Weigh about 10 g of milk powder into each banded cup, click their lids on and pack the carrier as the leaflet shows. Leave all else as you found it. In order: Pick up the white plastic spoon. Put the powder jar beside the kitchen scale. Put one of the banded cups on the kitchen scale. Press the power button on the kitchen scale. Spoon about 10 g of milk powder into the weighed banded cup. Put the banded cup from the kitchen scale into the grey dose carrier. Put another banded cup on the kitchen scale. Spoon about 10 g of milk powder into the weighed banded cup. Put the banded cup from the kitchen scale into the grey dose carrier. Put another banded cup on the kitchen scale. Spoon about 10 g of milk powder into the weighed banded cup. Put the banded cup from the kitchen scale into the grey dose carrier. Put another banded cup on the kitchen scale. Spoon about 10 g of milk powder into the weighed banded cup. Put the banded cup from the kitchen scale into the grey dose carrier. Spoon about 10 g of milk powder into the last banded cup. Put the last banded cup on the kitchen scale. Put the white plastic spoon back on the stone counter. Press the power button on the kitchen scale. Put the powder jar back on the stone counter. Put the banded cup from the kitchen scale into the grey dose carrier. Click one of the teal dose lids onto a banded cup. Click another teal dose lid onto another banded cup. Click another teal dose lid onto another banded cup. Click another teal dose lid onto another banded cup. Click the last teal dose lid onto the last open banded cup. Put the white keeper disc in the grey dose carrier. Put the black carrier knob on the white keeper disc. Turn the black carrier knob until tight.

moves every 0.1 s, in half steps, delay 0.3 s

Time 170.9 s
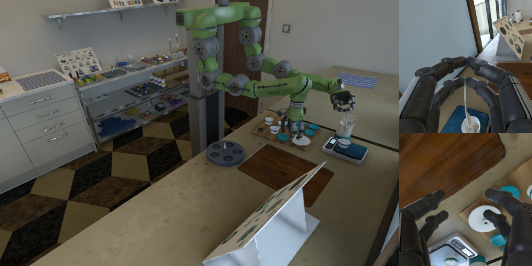C532 R605659496500600500482500598058t518463647i518537646m482537647r482464646e544610541 L669623506475500403407529524000t518507646i518494646m482493646r482508647e621612610

L532488563
L518496542499500502500
L506498521
L498498506
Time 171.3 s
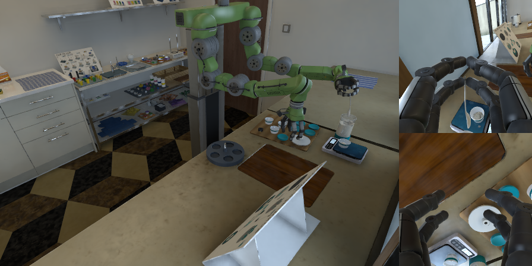C532 R605659496500600500482500598058t518463647i518537646m482537647r482464646e544610541 L679614522474500403407527525000t518507646i518494646m482493646r482508647e625610616

hold
hold
hold
hold
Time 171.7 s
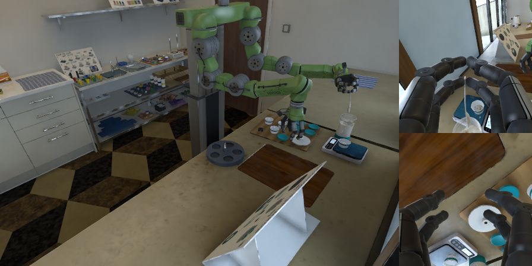C532 R605659496500600500482500598058t518463647i518537646m482537647r482464646e544610541 L681614526474500403407526525000t518507646i518494646m482493646r482508647e626610617

L497514497502500501500
L496532492501502503500
L496552492501502503500
L496568494501500503500
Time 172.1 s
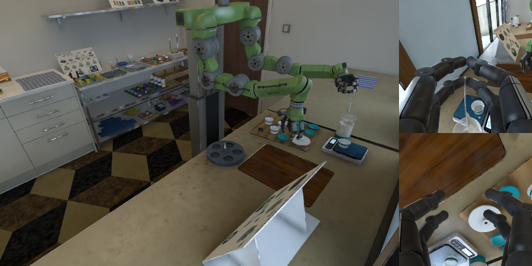C532 R605659496500600500482500598058t518463647i518537646m482537647r482464646e544610541 L681615525474500403407526525000t518507646i518494646m482493646r482508647e626610617

L494576498501500503500
L494572500500500500500
L494550500496500486500
L489528501493498470500
